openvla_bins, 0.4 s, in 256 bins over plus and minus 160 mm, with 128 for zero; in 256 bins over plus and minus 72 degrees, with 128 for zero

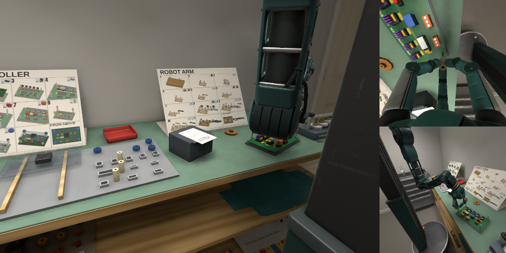R 310 17 740, -3 93 37, -17 36 -92, 10, tips 0 -14 152, 12 7 152, -11 7 152. Base. Camera 365, 3 -93 -36

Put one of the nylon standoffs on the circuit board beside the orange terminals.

127 145 135 128 128 128 0 128 129 128 128 128 128 128 128 128 128 128 128
